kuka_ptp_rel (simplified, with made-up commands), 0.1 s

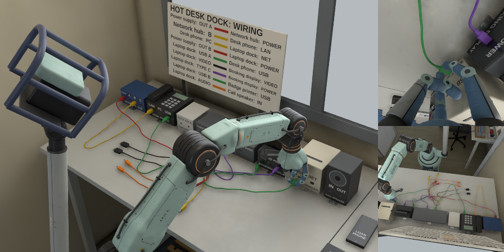R joints 16 29 62 3 71 -15, 605 -169 54, 8 -5 -100, 100 -1 8, 22, tips 0 28 102, 14 5 148, -13 5 149. Torso joints 41. Base. Camera -501 -759 1179, 59 56 -58, 65 -76 -7

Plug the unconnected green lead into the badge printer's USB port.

PTP_REL {A1 -0.23, A2 0.81, A3 -1.04, A4 -0.09, A5 0.25, A6 0.25}
GRIP(7.4)
